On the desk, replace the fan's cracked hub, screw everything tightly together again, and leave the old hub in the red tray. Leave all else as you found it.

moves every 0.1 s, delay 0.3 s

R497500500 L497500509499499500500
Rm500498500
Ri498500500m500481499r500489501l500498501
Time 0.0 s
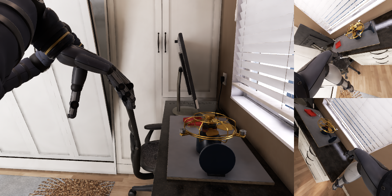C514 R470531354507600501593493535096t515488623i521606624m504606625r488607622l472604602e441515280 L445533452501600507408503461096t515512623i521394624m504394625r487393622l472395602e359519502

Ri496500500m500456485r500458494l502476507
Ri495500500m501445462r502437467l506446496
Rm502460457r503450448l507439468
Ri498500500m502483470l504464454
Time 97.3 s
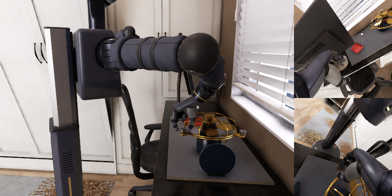C514 R530579442500600500412500547018t516524624i515569625m506544569r490542559l479540554e518505366 L495525570499600501400499509056t515489624i523417625m507418625r490460566l479461560e400501611

R498501499500550500500r500500502
R498500499500547500500m500500501r500500502l501500502
R497500499500539500500m500500501r500500502e495502499
R497501500501530500500
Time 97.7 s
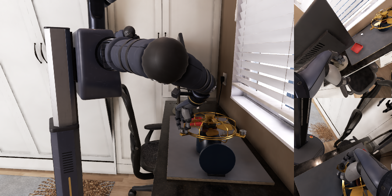C514 R530579442500600500470500596018t515523624i515570625m506543573r490540563l478539558e498508353 L495525570499600501400499509056t515489624i523417625m507418625r490460566l479461560e400501611

R498501500501518500500r500500501
hold
hold
R498501498
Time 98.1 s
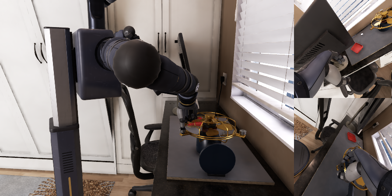C514 R530579442500600500523500597018t515523624i515571625m506543574r490540566l479539560e484509348 L495525570499600501400499509056t515489624i523417625m507418625r490460566l479461560e400501611

hold
Rt500502500i500498500
Rt500504500i500495500
hold
Rt500503500i500495500
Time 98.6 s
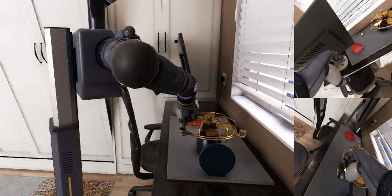C514 R530578442500600500526500597018t515524624i515571625m506543574r490540566l479539560e483509348 L495525570499600501400499509056t515489624i523417625m507418625r490460566l479461560e400501611

R498501498500499500500t500503500i500496500
Ri499500500
R498501498500498500500t500499500i500497499
R498501498499490500500t500505499i501492498m500500499r500500499l500500499
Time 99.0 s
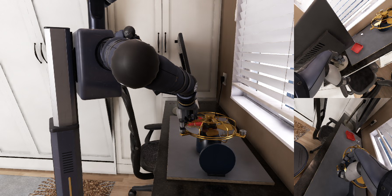C514 R530578442500600500526500597012t515527624i516566626m506543574r490540566l479539560e483509348 L495525570499600501400499509056t515489624i523417625m507418625r490460566l479461560e400501611

R498501498500480500500t500507498i501489497m500500497r500500497l500500497
R498502498500468500500t501508498l501500497
R498501498500459500500t501509498i502487497m500500497r500500497
R498501498500453501500t501510497i503485495m500500497r500500497l501501497
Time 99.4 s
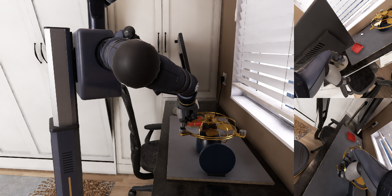C514 R530578442500600500514500599010t515529624i515566626m506543574r490540565l479539559e486509349 L495525570499600501400499509056t515489624i523417625m507418625r490460566l479461560e400501611

R498501498500450501500t501512497i503483495m500500497
R498501499500448500500t501514496i503481494m500500497r500500497l500500498e570491540
R497501499500448500500t502516495i503480493m500500497r500501497l500500498
R498501498499448500500t503513496i502484495m500500497l500500498e561491549 Le520499503
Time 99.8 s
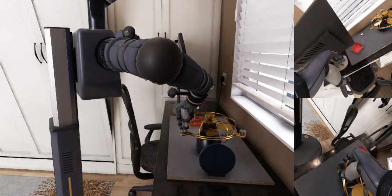C514 R530578442500600500462500592008t515531624i515565626m507544570r490540562l479540556e497508353 L495525571499600501400499509056t515489624i523417625m507418625r490460566l479461560e400501611

R498501498499449500500t503508498i501490497m500500497r500501498l500501498
R498501498500449500500t503507498i501491497m500500497r500501498l500501498e549493552
R498501498500449500500t503506499i501492498m500501498
R499501498499449499500t503507498i501493498r500501499l500501499
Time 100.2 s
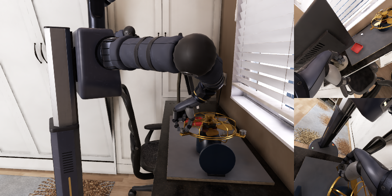C514 R530578442500600500404500529008t514530624i515564625m507544566r490541558l479540553e521504369 L495525570499600501400499509056t515489624i523417625m507418625r490460566l479461560e400501611

R498501499499449500500m500501499r499501499e533494549
R498501499499456500500t502510498i501491498r499502499
R499501499500466500500t502512497i502489497
R498501498500480500500t502514496i502487496
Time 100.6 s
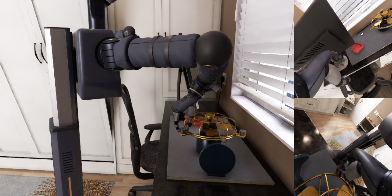C514 R530578442500600501407500462010t515529624i515563625m507544563r490542556l478541551e531502380 L495525571499600501400499509056t515489624i523417625m507418625r490460566l479461560e400501611

R498501498500492499500t501507498i501493498
hold
hold
R499500499
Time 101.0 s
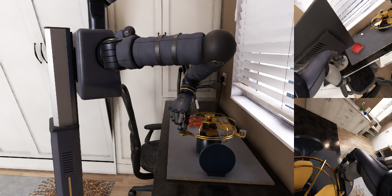C514 R530578442500600500440500420009t515529624i515563625m507545563r490543556l478542551e536501389 L495525571499600501400499509056t515489624i523417625m507418625r490460566l479461560e400501611

R499498499
R499494499t502507499i501495499
R498489499m500500501r500500501
R498486499t501506499
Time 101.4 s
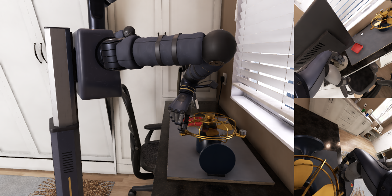C514 R530578442500600500440500420010t515529624i515563625m507545563r490543556l478542551e536501389 L495525570499600501400499509056t515489624i523417625m507418625r490460566l479461560e400501611

R498487499l501500501
R498491500m500500501r500499501
R498496500t500505499i500495499
hold
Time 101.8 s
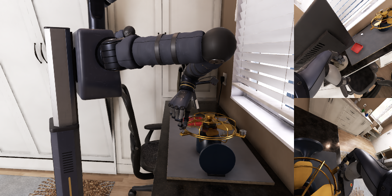C514 R530574442500600501440501420010t516529624i515564625m507545563r490543556l478542551e536499388 L495525570499600501400499509056t515489624i523417625m507418625r490460566l479461560e400501611

hold
Rt501507498i501493498m500500501l500499501
hold
hold
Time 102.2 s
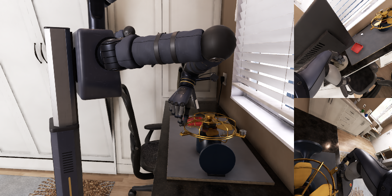C514 R530571442500600501440501420010t516529624i515564626m507545564r490542557l478541552e535498387 L495525570499600501400499509056t515489624i523417625m507418625r490460566l479461560e400501611

R499501500
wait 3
R498498503499501500500
R497497509499503500500
R496498520500506500500e515497531
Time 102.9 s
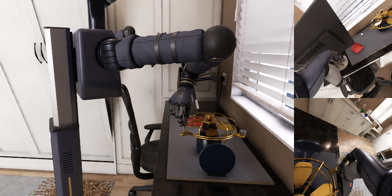C514 R530571442500600500440501420010t516529624i515564625m507545565r490542558l478541553e535498388 L495525570499600501400499509056t515489624i523417625m507418625r490460566l479461560e400501611

R496500530500509500500e518498540
R498500540500515500500e519502546
R501501546500520500500e517504545
R508501543501524500500t500507498i501492498e513506540
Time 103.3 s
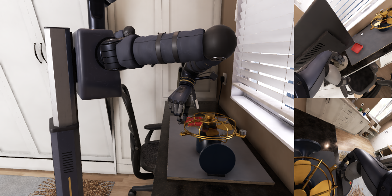C514 R529570446500600500436500423010t516529624i515564625m507545565r490542558l478541553e537497392 L495525570499600501400499509056t515489624i523417625m507418625r490460566l479461560e400501611

R515500537501528500500t500508498i501491498l500501499e509507531
R519500533501530500500t500510498i501489498m500500499r500501499
R520501531500531499500t501511497i502488497
R521501531500532499500t501513497i502487496m500500499r500501499
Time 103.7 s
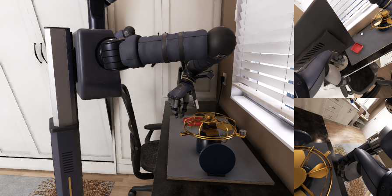C514 R531571465500600499417499444010t516529624i515564625m507545565r490542558l478541553e543497406 L495525571499600501400499509056t515489624i523417625m507418625r490460566l479461560e400501611

R521500531501532499500t502514496i503485495l501500499e506510525
R521501531501531500500i502486495r500500499e505507525
R522502530500531499500m500501499
R523506528500531499500t502515496i502487496
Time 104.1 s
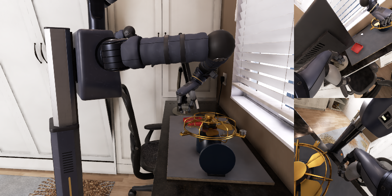C514 R541570482500600499400500494009t515529624i515563626m507545564r490543557l478542552e544499412 L495525570499600501400499509056t515489624i523417625m507418625r490460566l479461560e400501611

R523510526500531499500
R524516523500531499500e504516526
R525520520500531499500e504516525
R526522519500531499500e503517526
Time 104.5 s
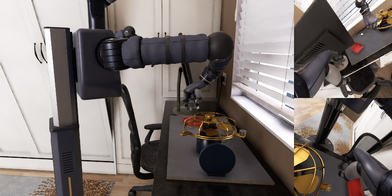C514 R550571494499600499406500534009t515529624i515563625m507545563r490543556l478542551e545500415 L495525570499600501400499509056t515489624i523417625m507418625r490460566l479461560e400501611

R526523518500531498500
R526524518500530498500
R525523518500530498500
R524523518500531499500e501518533
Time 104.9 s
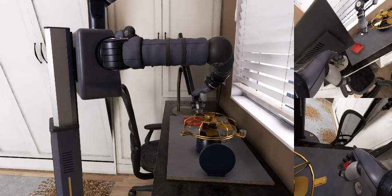C514 R561579504499600499432500573009t515530624i516563626m507546563r490543556l478542551e546503418 L495525570499600501400499509056t515489624i523417625m507418625r490460566l479461560e400501611

R524522518500530498500
R522521518500528498500
R519519516500525498500
R515518513499520498500
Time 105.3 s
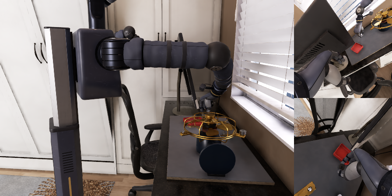C514 R573589513498600500471500596009t515530624i516563626m507546563r490543556l478542551e546507423 L495525570499600501400499509056t515489624i523417625m507418625r490460566l479461560e400501611

R510517510499515498500
R504520505500509499500
R499521501
R495517499t503510497i501490497
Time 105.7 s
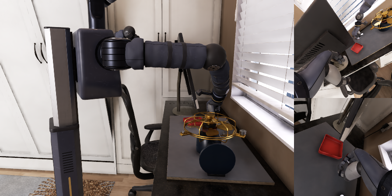C514 R583599522499600500511500599009t515530624i516563626m507546563r490543556l478542551e546509435 L495525570499600501400499509056t515489624i523417625m507418625r490460566l479461560e400501611

R493509500t503506499i500494499
R492503501m500499501r500500501l500500501
R492501501499499499500t501507498m500499502
Rt500508498i501492498
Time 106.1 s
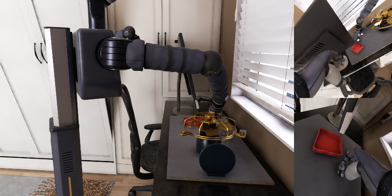C514 R585607522499600500517500599010t516530624i516563626m507546563r490543556l478542551e545515437 L495525570499600501400499509056t515489624i523417625m507418625r490460566l479461560e400501611

Rt500510497i501491497m499500500
Rt500508498i501492498m500500499
R490500501t500503500i500498500
Rt500499500i500501500m501500500
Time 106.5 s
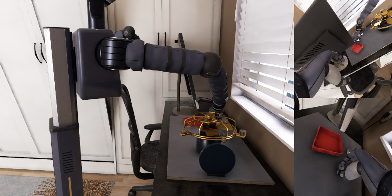C514 R585608522500600500517500598009t517529624i515563626m507544564r490543557l478542552e545515437 L495525570499600501400499509056t515489624i523417625m507418625r490460566l479461560e400501611

Rt500498500i500502500
Rt500496500i500503500m500500501
Rt500496500i500505500
Rt499493500i500510500m499499505r500500502l500499501
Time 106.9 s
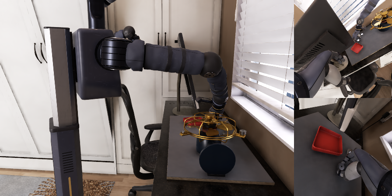C514 R585608522500600500518500598010t517529624i515564626m507544563r490543557l478542552e545515437 L495525570499600501400499509056t515489624i523417625m507418625r490460566l479461560e400501611

Rt499496500i500510500m499499507r500497504l501497503
Rt499498500i500508499m499499507r500499504l500499503
Rt499500500m500500505l501498503
Rt499500500m500500503r500500502l501500505
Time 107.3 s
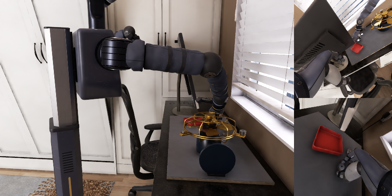C514 R585608522500600500517500598017t517524624i515568626m507544565r490543557l478541552e545515437 L495525570499600501400499509056t515489624i523417625m507418625r490460566l479461560e400501611

Ri500498500r500500502
R491498502t499501500i500496501m500500501r500500502
R492493502r500500502l500500501
R492487501r500500502
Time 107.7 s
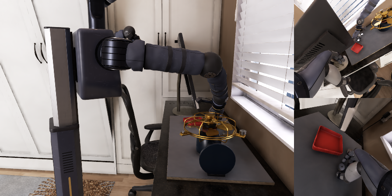C514 R585608522499600500517500599023t516521624i515576625m506543573r490541562l479539557e545515437 L495525570499600501400499509056t515489624i523417625m507418625r490460566l479461560e400501611

R493481499500500499500
R495478496500503499500r500499501
R497478488499508499500r500499501
R497481481499514499500
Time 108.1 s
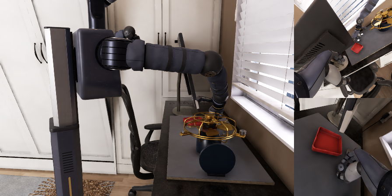C514 R585606522499600500517500599020t515522624i515572626m506543574r490541564l479539559e546513436 L495525571499600501400499509056t515489624i523417625m507418625r490460566l479461560e400501611

R498481476499518499500e499481501
R498480474500520500500e498479505
R497483476499519501500e499492498
R493487480499519502500e502507489
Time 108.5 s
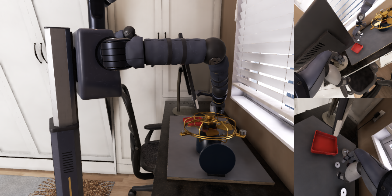C514 R585598517499600500529500596020t515522624i515572626m506543574r490540566l479539559e546500433 L495525570499600501400499509056t515489624i523417625m507418625r490460566l479461560e400501611

R495493477498514498500e504517480
R496495476498511496500
R495491474500518499500
R497484468500524500500e501515476
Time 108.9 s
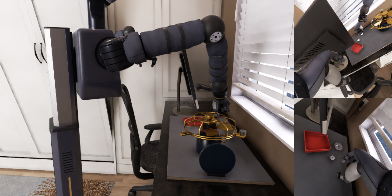C514 R586590506497600499553502585020t515522624i515572626m506543574r490540566l479539559e543484431 L495525571499600501400499509056t515489624i523417625m507418625r490460566l479461560e400501611

R499479463499525498500e499517471
R501478461499526499500e497516474
R502478461499527500500e497516481
R503479461499527501500e498509490
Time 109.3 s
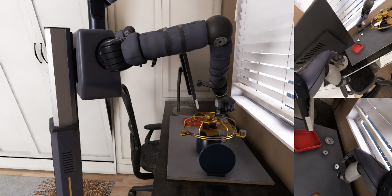C514 R589582494499600501577500563020t515522624i515572626m506543574r490540566l479539559e542490408 L495525570499600501400499509056t515489624i523417625m507418625r490460566l479461560e400501611

R502479462499527501500e499500497
R502479462499527500500e500495502
R501484463499529500500e502495507
R499490465499532500500e506497514
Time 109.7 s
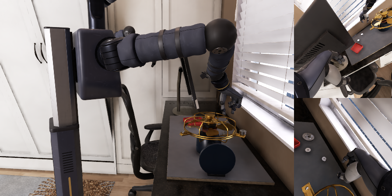C514 R591572477500600501596500527020t515522624i515572626m506543574r490540566l479539559e538492394 L495525570499600501400499509056t515489624i523417625m507418625r490460566l479461560e400501611

R497497468499534500500e510501520
R495502471499535500500e512502523
R494506473499536501500e514504527
R494507473499536501500e514505527
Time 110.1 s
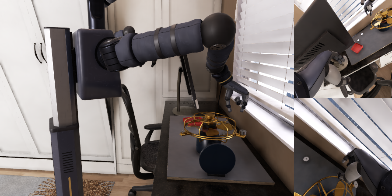C514 R591566463500600501599500488020t515522624i515572626m506543574r490540566l479539559e535490390 L495525570499600501400499509056t515489624i523417625m507418625r490460566l479461560e400501611

R493508473499536500500e514507527
R493507473499536500500e513508525
R494507474499534501500e513508526
R494506476499531501500
